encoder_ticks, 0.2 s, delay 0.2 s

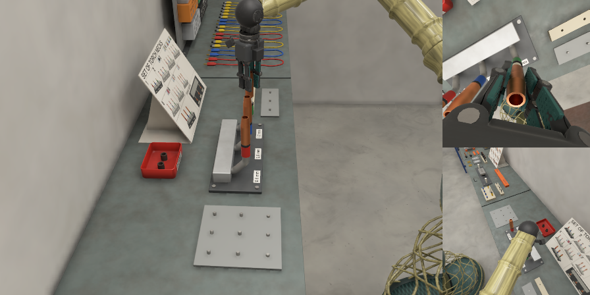R joints 147 57 36 103 -64 -82 83, 689 -432 213, 1 0 -100, -79 -61 -1, 25. Torso joints 532. Base. Camera 825 869 879, -2 -82 -58, -100 6 -5
3718,2699,2457,3226,1317,1119,2992,25,532,0,0,2048

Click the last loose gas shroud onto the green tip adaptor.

3721,2691,2439,3228,1320,1136,3197,1,532,0,0,2048
